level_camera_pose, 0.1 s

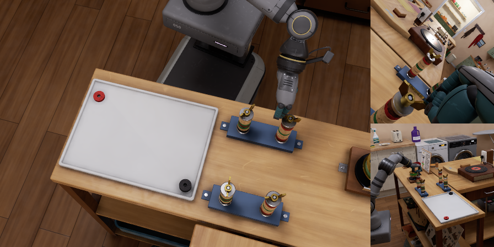R 208 953 441, -6 98 -20, -30 -20 -93, 0, tips 18 37 68, 14 40 105, 5 37 63. Base. Camera 1107, -2 92 40, 100 2 0
R552738360494598480470480407000t500500500i500500500m500500500 B500500500

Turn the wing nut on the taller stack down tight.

R559738365494598481470480407000i499501500m500499500
